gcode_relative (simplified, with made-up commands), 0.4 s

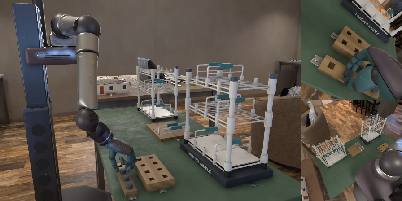R 230 -500 35, 0 0 -100, 100 -3 0, 22, tips 15 28 124, 24 65 126, 6 66 125, -10 40 66, -22 39 60. Base. Camera 83 -1282 481, 31 92 -23, 95 -32 -1

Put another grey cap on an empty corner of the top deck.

G91 G1 X0.1 Y0.0 Z-1.6 A0.0 B0.0 C0.0 S4.3
M100 (thumb) 0.1 0.7 0.1
M100 (index) -0.2 -1.9 -0.1
M100 (middle) 0.0 -2.4 0.0
M100 (ring) 0.0 0.0 -1.0
